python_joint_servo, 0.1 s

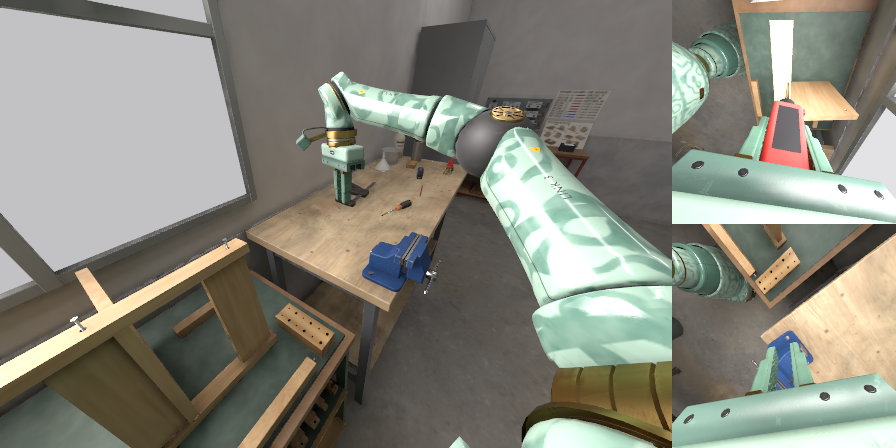R joints 121 37 -108 62 -115 128 -112, 556 -319 422, -9 0 -100, 100 -1 -9, 18. L joints 116 53 -72 90 -122 143 93, 452 280 526, 5 -27 -96, 98 20 0, 42. Torso joints 369. Base. Head -31 32. Camera 134 -46 657, 73 -44 -53, -51 -86 0
right.servo_j([2.105, 0.639, -1.882, 1.075, -2.005, 2.235, -1.953])
right.gripper.move(0.018)
left.servo_j([2.026, 0.932, -1.258, 1.569, -2.124, 2.492, 1.622])
left.gripper.move(0.042)
torso.move(0.369)
base.move(0.000, 0.000, 0.000)
head.move(-0.540, 0.560)

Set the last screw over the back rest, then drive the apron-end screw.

right.servo_j([2.107, 0.639, -1.881, 1.081, -2.006, 2.236, -1.948])
left.servo_j([2.028, 0.937, -1.257, 1.570, -2.123, 2.494, 1.620])
left.gripper.move(0.032)
base.move(0.010, -0.006, -0.098)
